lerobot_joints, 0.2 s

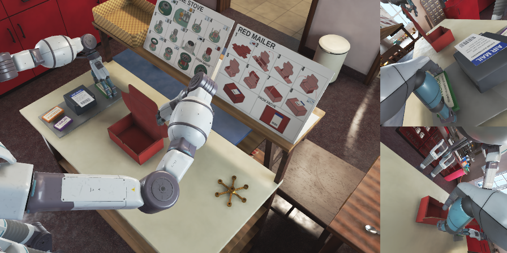R joints 70 34 -51 73 104 -105 -129, 704 -168 237, 14 39 -91, -93 38 2, 21, tips 21 29 153, 22 87 155, 9 55 93. L joints 63 37 -51 45 99 -83 -100, 745 383 36, -1 -2 -100, 8 100 -2, 119, tips 22 15 150, 30 -131 153, 5 -130 154. Torso joints 546. Base. Camera 85 -883 1302, 47 45 -76, 69 -73 0
{"right_j1.pos": 69.6, "right_j2.pos": 33.8, "right_j3.pos": -51.1, "right_j4.pos": 72.7, "right_j5.pos": 103.9, "right_j6.pos": -104.9, "right_j7.pos": -129.0, "right_grip.pos": 18, "right_thumb_x.pos": 21.0, "right_thumb_y.pos": 29.2, "right_thumb_z.pos": 153.1, "right_index_x.pos": 22.3, "right_index_y.pos": 87.0, "right_index_z.pos": 154.7, "right_middle_x.pos": 8.7, "right_middle_y.pos": 54.6, "right_middle_z.pos": 92.9, "left_j1.pos": 63.3, "left_j2.pos": 37.1, "left_j3.pos": -51.3, "left_j4.pos": 45.1, "left_j5.pos": 98.6, "left_j6.pos": -82.6, "left_j7.pos": -100.3, "left_grip.pos": 100, "left_thumb_x.pos": 21.7, "left_thumb_y.pos": 15.2, "left_thumb_z.pos": 150.0, "left_index_x.pos": 29.6, "left_index_y.pos": -131.0, "left_index_z.pos": 153.1, "left_middle_x.pos": 5.4, "left_middle_y.pos": -129.8, "left_middle_z.pos": 153.8, "t1.pos": 546.5, "forward.pos": 0.0, "left.pos": 0.0, "turn_left.pos": 0.0}

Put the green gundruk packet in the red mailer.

{"right_j1.pos": 69.5, "right_j2.pos": 33.9, "right_j3.pos": -51.1, "right_j4.pos": 72.9, "right_j5.pos": 103.9, "right_j6.pos": -104.9, "right_j7.pos": -129.0, "right_grip.pos": 18, "right_thumb_x.pos": 21.0, "right_thumb_y.pos": 29.0, "right_thumb_z.pos": 153.1, "right_index_x.pos": 22.0, "right_index_y.pos": 86.9, "right_index_z.pos": 154.6, "right_middle_x.pos": 8.6, "right_middle_y.pos": 54.7, "right_middle_z.pos": 93.1, "left_j1.pos": 63.7, "left_j2.pos": 40.5, "left_j3.pos": -50.0, "left_j4.pos": 52.9, "left_j5.pos": 98.6, "left_j6.pos": -84.4, "left_j7.pos": -94.5, "left_grip.pos": 93, "left_thumb_x.pos": 21.3, "left_thumb_y.pos": 10.9, "left_thumb_z.pos": 150.8, "left_index_x.pos": 29.1, "left_index_y.pos": -123.1, "left_index_z.pos": 155.5, "left_middle_x.pos": 5.6, "left_middle_y.pos": -126.7, "left_middle_z.pos": 154.3, "t1.pos": 546.9, "forward.pos": 0.0, "left.pos": 0.0, "turn_left.pos": 0.0}
